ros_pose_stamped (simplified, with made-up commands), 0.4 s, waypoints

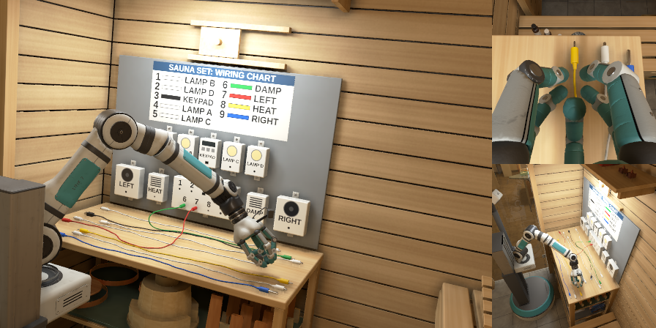R 506 -496 58, 1 -67 -74, -59 60 -54, 25, tips 0 -24 147, 24 -8 147, 10 13 147, 13 -17 93, -16 -5 146. Base. Camera -893 -927 609, 92 35 -17, 37 -92 11
pose: {position: {x: 0.5063, y: -0.4964, z: 0.0578}, orientation: {x: 0.293, y: -0.887, z: 0.341, w: 0.110}}
gripper: {position: 0.0252}
thumb: {thumb_x: 0.0000, thumb_y: -0.0241, thumb_z: 0.1467}
index: {index_x: 0.0239, index_y: -0.0080, index_z: 0.1470}
middle: {middle_x: 0.0100, middle_y: 0.0135, middle_z: 0.1466}
ring: {ring_x: 0.0126, ring_y: -0.0167, ring_z: 0.0935}
little: {little_x: -0.0156, little_y: -0.0054, little_z: 0.1461}
base: {forward: 0.0000, left: 0.0000, turn_left: 0.000}

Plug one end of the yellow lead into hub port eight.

pose: {position: {x: 0.5141, y: -0.5373, z: 0.0283}, orientation: {x: 0.297, y: -0.885, z: 0.341, w: 0.108}}
thumb: {thumb_x: 0.0000, thumb_y: -0.0250, thumb_z: 0.1475}
index: {index_x: 0.0241, index_y: -0.0078, index_z: 0.1473}
middle: {middle_x: 0.0103, middle_y: 0.0137, middle_z: 0.1463}
ring: {ring_x: 0.0126, ring_y: -0.0166, ring_z: 0.0938}
little: {little_x: -0.0154, little_y: -0.0055, little_z: 0.1462}
base: {forward: 0.0002, left: 0.0000, turn_left: 0.000}
